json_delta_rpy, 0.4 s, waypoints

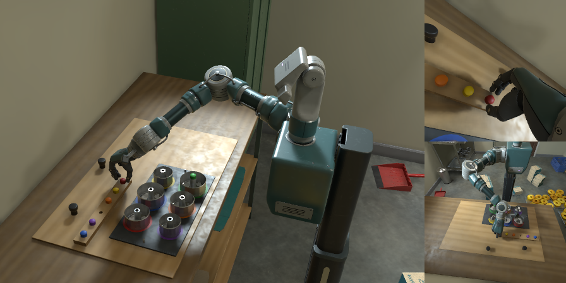R 652 -87 47, -1 0 -100, 98 -18 -1, 28, tips 15 25 125, 24 67 126, 7 68 126, -10 40 66, -21 40 59. Base. Camera 20 1081 1135, 21 -79 -58, -96 -28 4

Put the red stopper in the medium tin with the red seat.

{"arm": {"position": {"x": -0.6, "y": -0.7, "z": -9.4}, "rotation": {"roll": -0.1, "pitch": 0.0, "yaw": -0.8}, "grip": 0.01, "thumb": {"thumb_x": 0.0, "thumb_y": 8.7, "thumb_z": -0.2}, "index": {"index_x": 0.1, "index_y": -10.9, "index_z": 0.2}, "middle": {"middle_x": 0.0, "middle_y": -9.6, "middle_z": 0.1}, "ring": {"ring_x": 0.0, "ring_y": -0.1, "ring_z": -0.1}, "little": {"little_x": -0.2, "little_y": 0.0, "little_z": 0.1}}, "base": {"forward": -0.3, "left": -0.2, "turn_left": 0.0}}
